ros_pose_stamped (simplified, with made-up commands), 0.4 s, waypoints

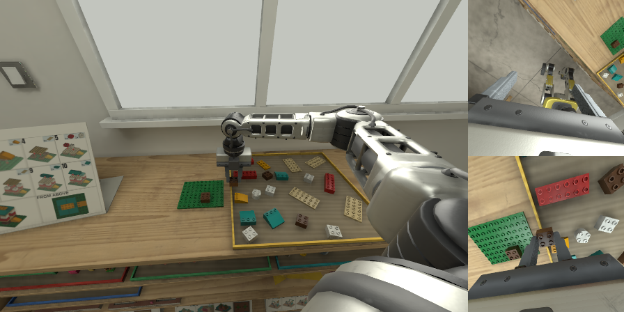R 465 -275 66, 1 0 -100, -54 -84 0, 31. L 338 221 397, 0 0 -100, 0 -100 0, 110. Base. Head -33 35. Camera 114 -48 458, 69 -45 -57, -54 -84 0
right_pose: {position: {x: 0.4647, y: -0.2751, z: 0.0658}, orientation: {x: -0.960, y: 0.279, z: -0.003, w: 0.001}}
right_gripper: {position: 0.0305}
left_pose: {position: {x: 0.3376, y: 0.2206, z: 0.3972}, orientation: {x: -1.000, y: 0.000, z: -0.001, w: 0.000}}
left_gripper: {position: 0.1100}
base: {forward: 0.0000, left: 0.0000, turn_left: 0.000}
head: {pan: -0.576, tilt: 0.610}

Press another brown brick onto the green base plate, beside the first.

right_pose: {position: {x: 0.5009, y: -0.1503, z: 0.0728}, orientation: {x: -0.966, y: 0.260, z: 0.001, w: 0.001}}
right_gripper: {position: 0.0205}
left_pose: {position: {x: 0.3378, y: 0.2209, z: 0.3971}, orientation: {x: -1.000, y: 0.000, z: -0.001, w: 0.000}}
